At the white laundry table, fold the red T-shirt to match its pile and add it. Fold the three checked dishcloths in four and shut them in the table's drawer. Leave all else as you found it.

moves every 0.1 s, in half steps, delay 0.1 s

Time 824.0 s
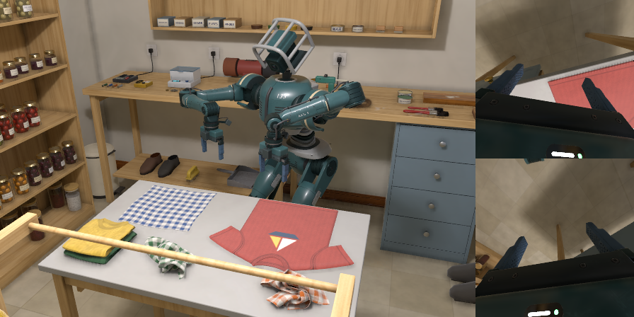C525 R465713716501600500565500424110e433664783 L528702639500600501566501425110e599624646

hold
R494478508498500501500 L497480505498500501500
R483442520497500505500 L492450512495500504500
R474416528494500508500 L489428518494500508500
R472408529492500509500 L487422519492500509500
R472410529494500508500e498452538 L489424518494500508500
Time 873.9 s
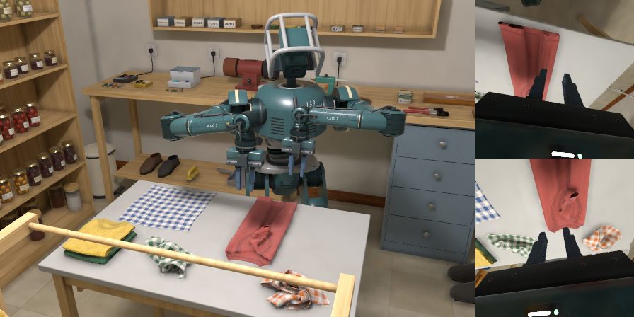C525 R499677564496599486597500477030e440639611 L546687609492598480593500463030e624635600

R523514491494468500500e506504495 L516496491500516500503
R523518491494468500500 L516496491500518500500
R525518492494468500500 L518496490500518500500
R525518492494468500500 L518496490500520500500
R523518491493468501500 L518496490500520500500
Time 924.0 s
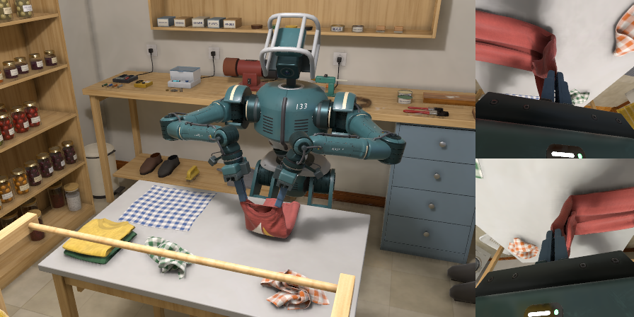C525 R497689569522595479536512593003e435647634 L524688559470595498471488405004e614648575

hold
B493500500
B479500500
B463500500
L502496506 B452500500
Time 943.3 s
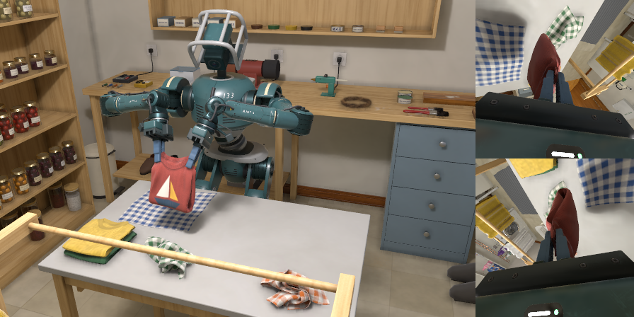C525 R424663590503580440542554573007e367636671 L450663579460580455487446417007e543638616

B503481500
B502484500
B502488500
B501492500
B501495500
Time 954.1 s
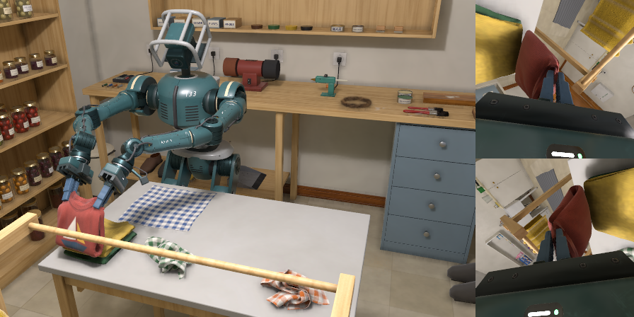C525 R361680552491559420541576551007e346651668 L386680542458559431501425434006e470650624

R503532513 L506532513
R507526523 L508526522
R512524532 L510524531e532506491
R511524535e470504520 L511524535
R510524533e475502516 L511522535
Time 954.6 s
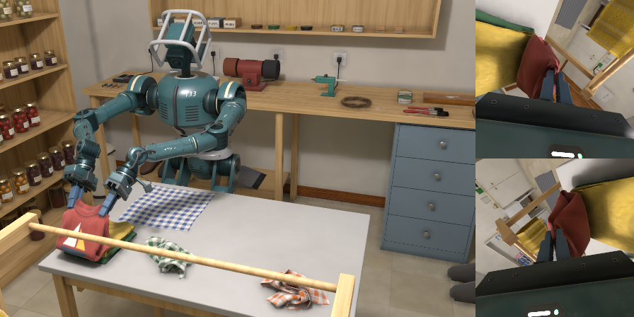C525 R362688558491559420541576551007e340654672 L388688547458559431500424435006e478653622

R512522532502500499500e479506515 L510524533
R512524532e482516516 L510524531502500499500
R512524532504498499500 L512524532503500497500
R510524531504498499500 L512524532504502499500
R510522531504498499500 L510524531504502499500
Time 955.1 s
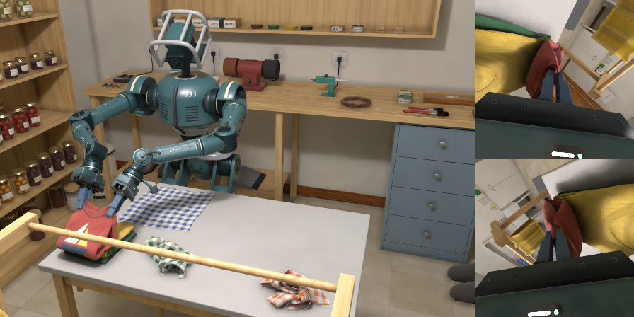C525 R365694566492561421541574553007e335657677 L391694556459561432500425434006e485656621

R512526532504498499500 L510524531504502499500
R509526532506498498500 L510526533506502498500
R509526532506498498500 L512526532506502498500
R510526531506498498500 L510526531506502498500
R510526531507498499500 L509526529506500498500
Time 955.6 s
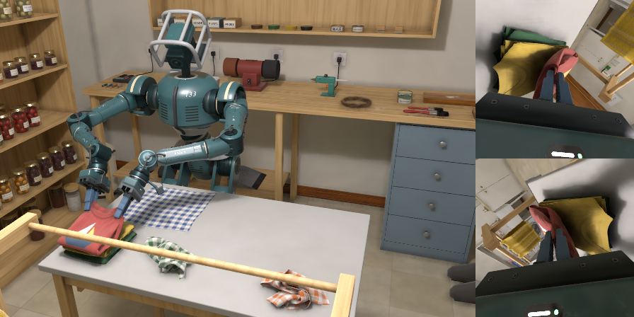C525 R368702576494565424541571557007e332660680 L394701565458565436497429430006e490659622

R511524528 L509526526506500498500
R509522523504500499500 L508524525504502499500
R507520518504500499500 L507518520504502499500
R504514515 L504514515
R502508509502498499500 L504508507
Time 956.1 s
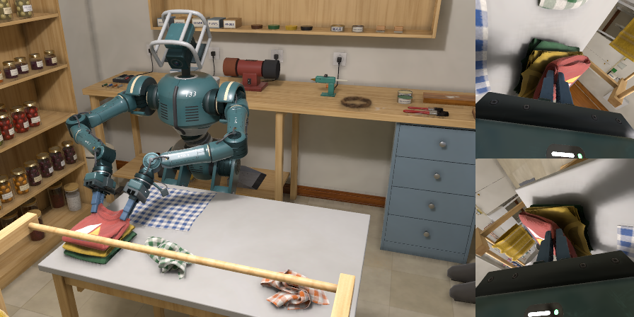C525 R370707581495568426541568560007e330662683 L396706571458568439496432427006e492661622

hold
hold
hold
R501506502494502502500 L501506502496498501500
R501512504490504503500 L501512504490496503500
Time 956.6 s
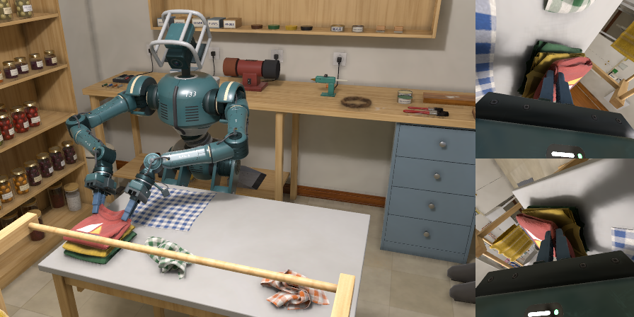C525 R371707582496568426541568560007e330663683 L396707572459567439496432427006e493662622

R502514506490504503500 L502514506490496503500
R501508504491504502509e498508504 L501508504491498502509
R501502504494502502500 L501502504494500502500e503502500
R501496504498500501513 L501502507498500501513e504496499
R502496506 L501500507
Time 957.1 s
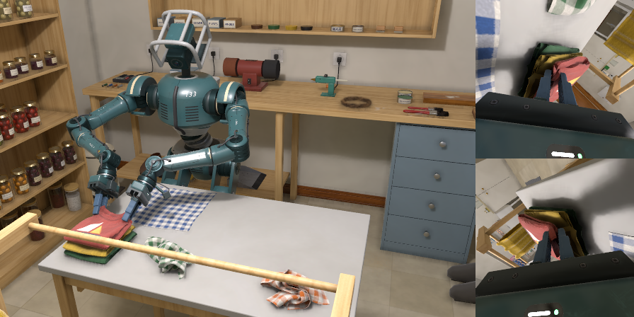C525 R371709583492562422541574554024e329665684 L397708573458561433500426433023e494664622

R502496506 L503502510502500499503
R505494512 L504498515
R507492520 L507496520
R509490526 L508492528
R510488531500500500503 L510486531
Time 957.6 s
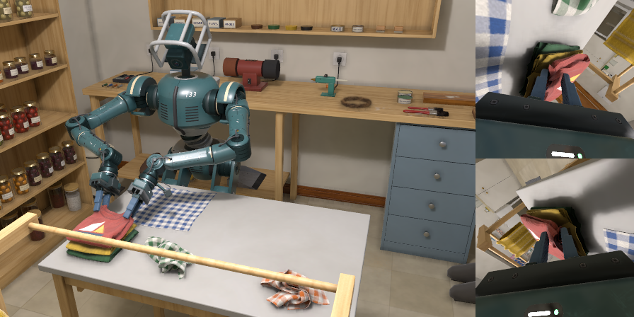C525 R372707587492562422541574554024e328665686 L398708577458561433499426433026e496664622

R512482532504498499500 L512480532504502499500
R510478531506498498500 L510476531507502496500
R506482519 L507484520
L501494507
hold
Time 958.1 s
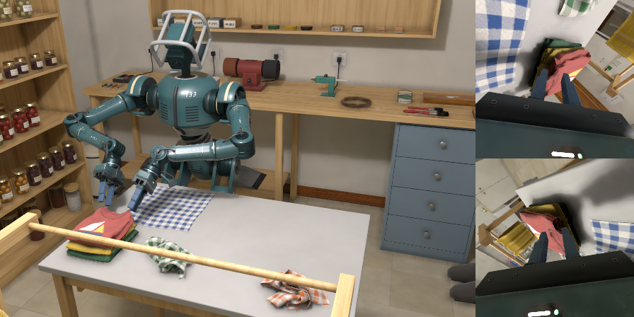C525 R375703594493564423541572556027e325663688 L400703584459564435497428430026e499662622

hold
hold
hold
R498492507507498499500 L504492505506502498500
R496484514512496498503 L508484509510502497503
R494474521516496497500 L512474514516504494500
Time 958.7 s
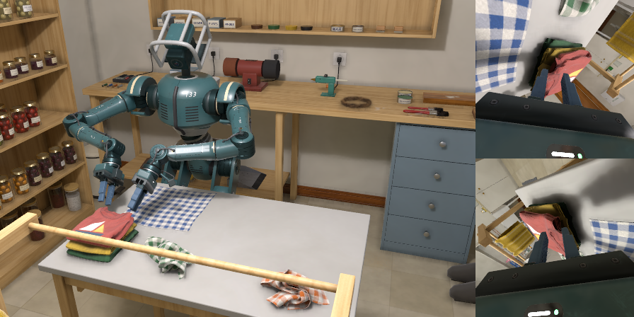C525 R374702595494566425541570559027e324661688 L401702584459566438496430428026e499660622

R494468524520496496500 L513468515519504492500
R494460524525496495500 L517460517522504489500
R495458522526496494503 L519456516525504489503
R497454518528498492500e502456493 L520454512525502489500e502454496
R500452513528500492500e502470493 L522454507525500489500e499458498
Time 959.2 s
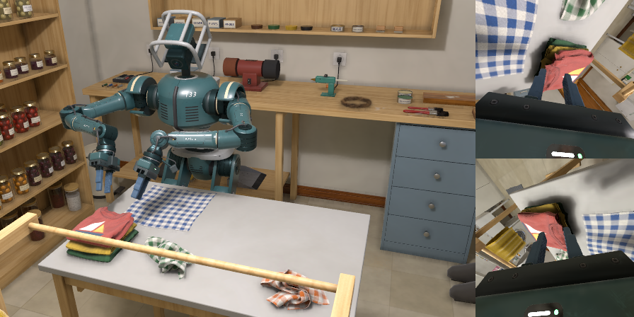C525 R373691601501582442542552574033e323651688 L406691588464582455488448416032e501650621

R502450509526502494500e514464480 L525452505525498489500
R505454506526504494500e519460476 L525452502526496491503e499480498
R505450503525508492500e513476484 L527448501525492492500e493470501
R507450502523510491503e526468475 L528450499525490492500
R507452499523512491500 L529450497523488493500
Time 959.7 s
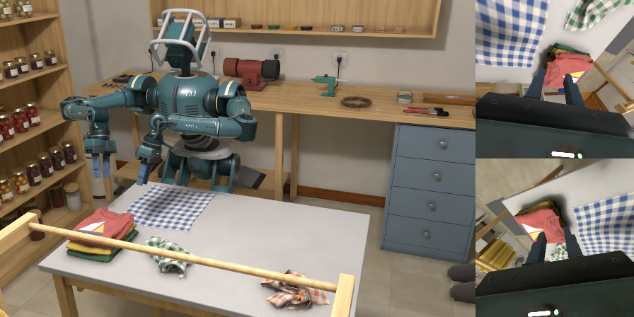C525 R374680603505592460548533581033e328642682 L412679589472592471488467406035e500642621

R509452498520514493500 L527454495522488495500
R509464498516512494500 L523462493516488497500
R507474499510510494500 L517474496512490498500e501478502
R504486499 L510488497506494498500e497484500
hold
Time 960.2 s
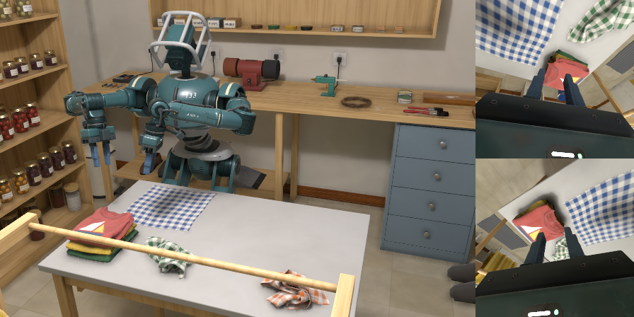C525 R376669602507596474558517580036e334636678 L418669588478596484496483402035e499637621

L500502500
R499500498
hold
B498505500
B494512501
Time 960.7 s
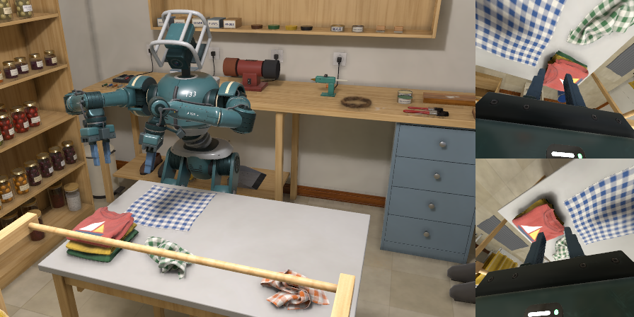C525 R376669602508596474558517580036e334636678 L418669588478596484497483402035e499637621

R503500500501500502500 B490520501
B488526502
B486530502
B486531502
B487528502
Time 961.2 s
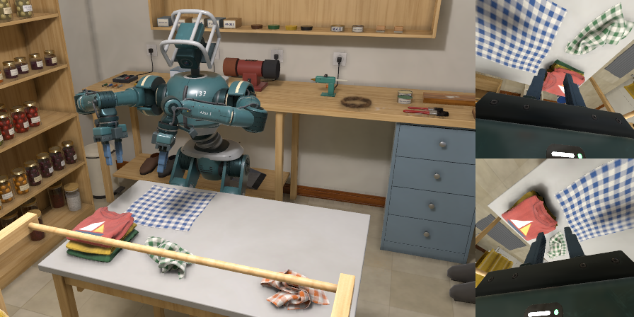C525 R390669603507596474557517580036e350636678 L433669589479596484497483402035e515637623

B490523501
B493515501
B497507500
hold
hold
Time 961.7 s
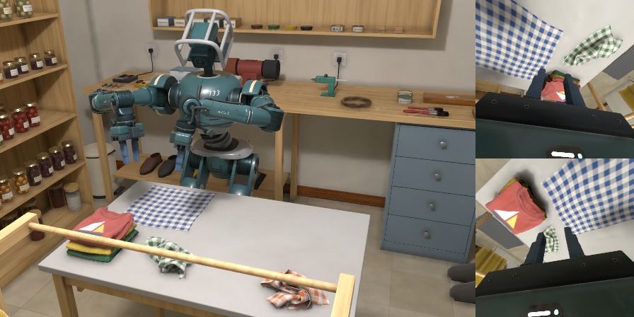C525 R400669604507596474557517580036e358636679 L443669590478596484498483402035e523637624

hold
hold
hold
hold
R496512501503496500500 L504512499502504499500
R490526503504492499500 L509528495506510498500
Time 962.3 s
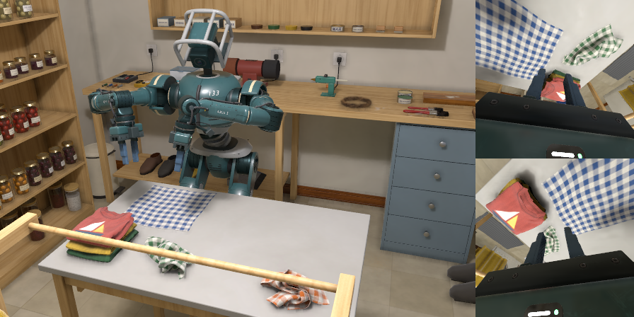C525 R400669604507596474557517580036e358636679 L443669590478596484497483402035e523637624

R484542503509486498500 L515544493509514495500
R481552503512484498497 L516552491509516495500
R478562505513480500500 L519560492510520494500
R477564507513480500500 L522564489512522492497
R475562505513480500500 L521562490512522492500
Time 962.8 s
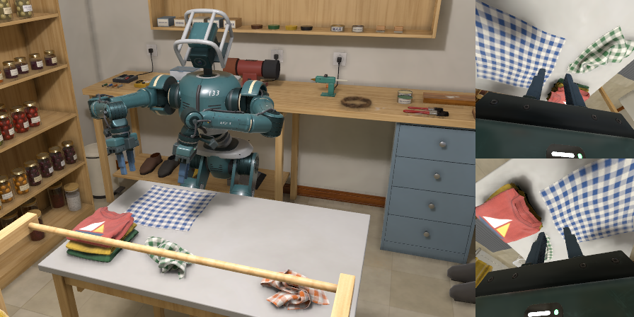C525 R395682605512598485545508589033e357644679 L447682588481598495482491402035e523645623

R478556505511482501500 L518556493509518492500
R484546503508486501500 L513544494508514494500
R488534502506490500500 L510534494505510496500
R494518502 L506518498503506497500
R498504501501498502500 L503506500
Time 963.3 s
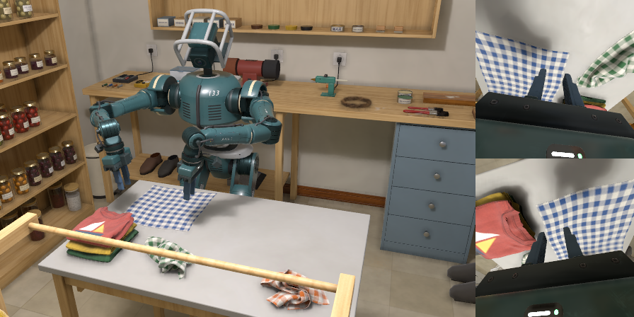C525 R391695606513599495533500594033e357649678 L451695586487599504468500405032e521649623

hold
hold
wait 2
R498500501
hold
hold
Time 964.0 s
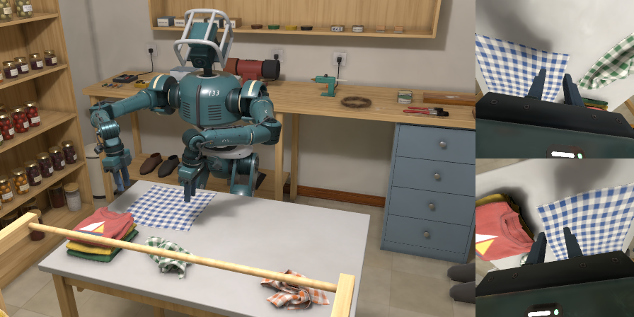C525 R391695606513599495532500595033e357648678 L451695586487599505468500405032e521649623

hold
R497512497502500499500 L497512497
R495526491e506504495 L492526494
R494540487502500499500 L489542491503502500500
R493548485503500500500 L487550488
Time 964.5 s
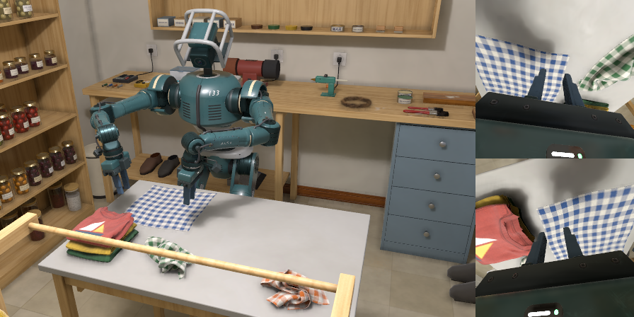C525 R390699605514599496532499595033e358650677 L450700584487599506467501405032e519651623

R493560482504500499500 L484558487503500497500e470520502
R493564480 L483562486503500497500e464516501
R491562484503500500500 L484560487504500499500e467520504
R491554484503500500500 L487554488503500500503
R494542487 L488542489
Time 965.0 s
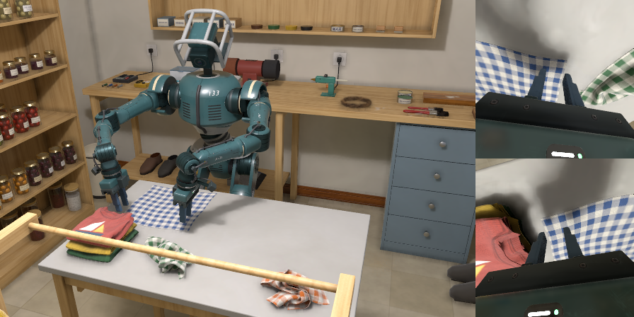C525 R388715600514599500532496595033e365657674 L446715581488599509467505406032e510657624

R497532490502500499500 L491534492502500499500
R498524494 L495522497
R499518498 L499516498500500500503
R500514500 L500514500
R500512500 L500514500
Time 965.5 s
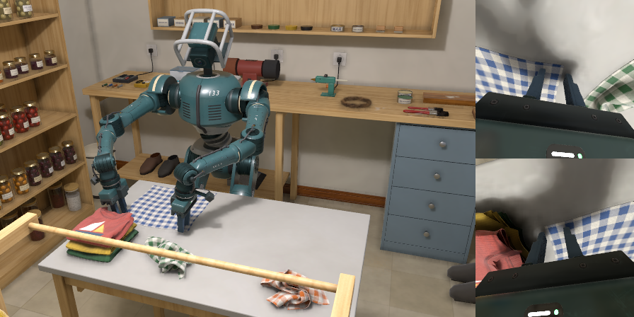C525 R387721599515599501532495595033e368660672 L444721580489599510467505406035e507660625

R500508500
hold
hold
R500502503500500500495 L501508502500500500493
R501502504500500500489 L502508506500500500487
R502502506 L503506510
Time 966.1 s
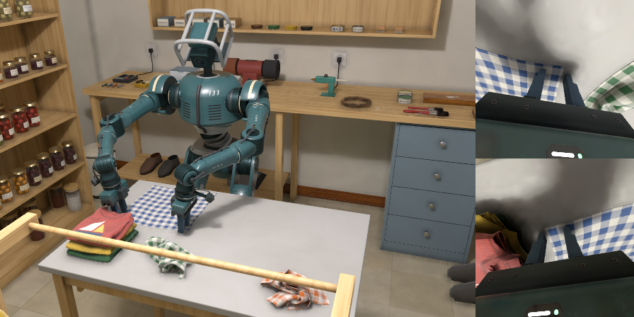C525 R387722599515599500532495595025e367660673 L444722580488599508467504406025e508660625

R502502506500500500492 L503506510502500499492
R502502506 L504506507
R502504506500500500496 L504506507502500499495
R502504506 L504506507
R501504507500500500495 L504506507500500500495
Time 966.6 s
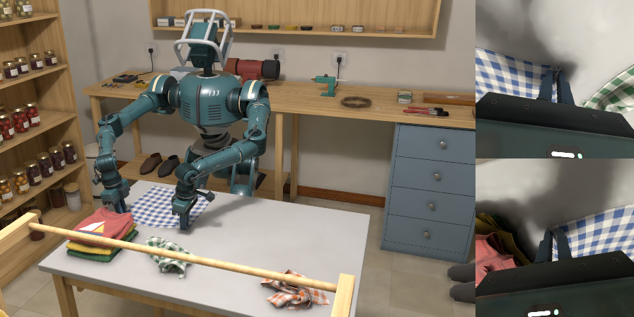C525 R388722601515599500532495595010e365660674 L445722582489599509467505406008e509660625

R502504509502500499495 L504506507
R502504506 L504508507
R501504504
hold
hold
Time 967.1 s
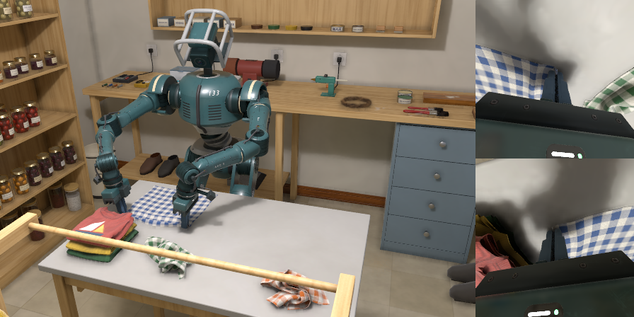C525 R388722602515599500532495595003e364661675 L445722584488599509467504406003e511661625

R500502500 L504506502
R500490503498500501500 L503494503500500500500
R501478504497500503500 L504482505498500501500
R500470503496500501500 L504472505496500501500
R503468503496500501500e485480507 L503470503496500501500
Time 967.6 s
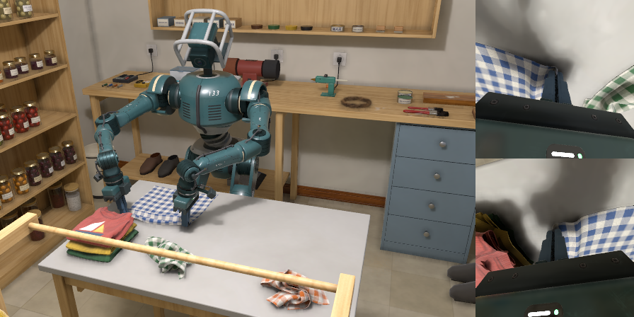C525 R389718603514599498532497595003e362659676 L446718584488599507467503406002e514659624

R501470504496502501500 L501470504496500501500
R501472504496502501500 L501472504496498501500
R500482503 L501482504
hold
L500500500
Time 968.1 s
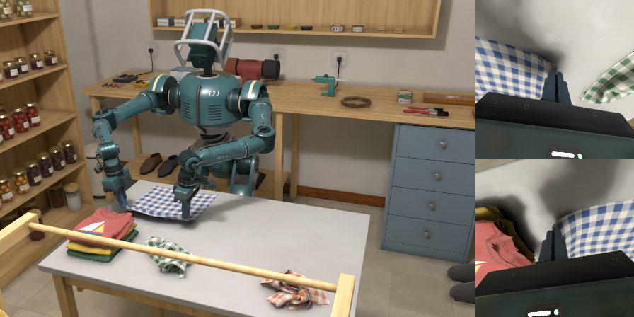C525 R389713604513599496533500594003e359656678 L446713585487599504468500405002e517657624

hold
R501500502 L500498500
R502492506498500501500 L501490504498500501500
R503482513494500502500 L503482513494500502500
R505470522491500502500 L507472523491500502500
R509464529490502503500 L509466529491498502500e541480502
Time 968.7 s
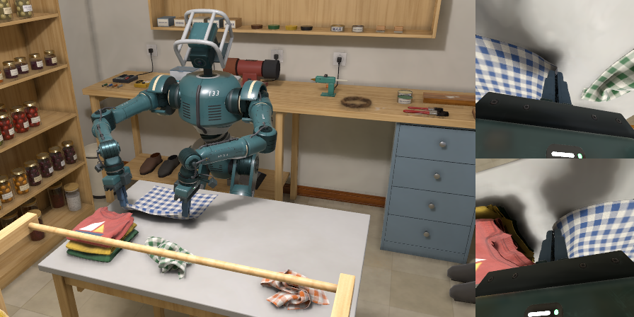C525 R389710606512599493533503594003e356655680 L447710587486599502468497405002e521656624

R511464535490502503500 L510466533490498503500
R512468539490502503500 L512468539490498503500
R513472544490502503500 L515472545490500503500
R516474547490502503500 L516474547490500503500
R517478551490500503500 L517478551490498503500
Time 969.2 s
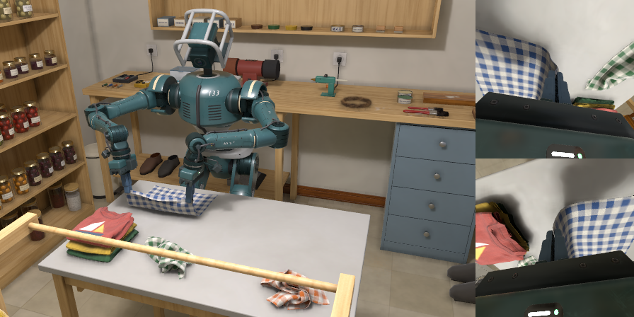C525 R393701617508598482534514593003e347652689 L450701599482598491470486406002e532652625

R517482554491500502500e475486532 L518480553490498503500
R518486555491502502500 L517486554491498502500
R518492553490502503500 L517492551491498502500
R518502553490502503500 L518502553490498503500
R518510553491502505500 L518508553490500503500
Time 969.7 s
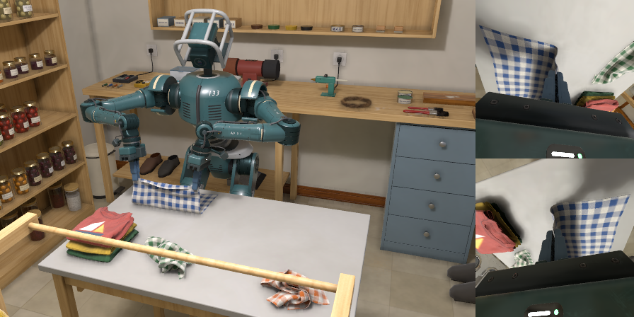C525 R398698630505596473535524591003e341650698 L455698611480596482472477407002e542652628

R518516553491502505500 L517516554490500503500e525504511
R517520551490500503500 L517520551490498503500e522506510
R516524550491500502500 L516526550490498503500e521510509
R515528548491502502500 L515528545490498503500
R513532544490502503500 L514532541490498503500
